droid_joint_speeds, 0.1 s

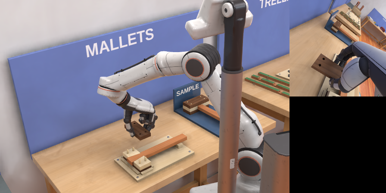R joints -44 26 92 -63 97 97, 536 281 105, 0 0 -100, 34 -94 0, 50, tips 21 29 176, 33 101 178, 9 101 178, -14 61 80, -31 59 72. Torso joints 478. Base. Camera -842 553 973, 87 -19 -45, -24 -97 -6

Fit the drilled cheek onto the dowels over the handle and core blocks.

[-0.38, -0.26, 0.37, 0.09, 0.10, 0.30, 0.74, 0.000, 0.000, 0.000, 0.000, 0.000, 0.000, 0.000, 0.000, 0.000, 0.000, 0.000, 0.000, 0.000, 0.000, 0.000, 0.000, 0.000, 0.000, 0.00]
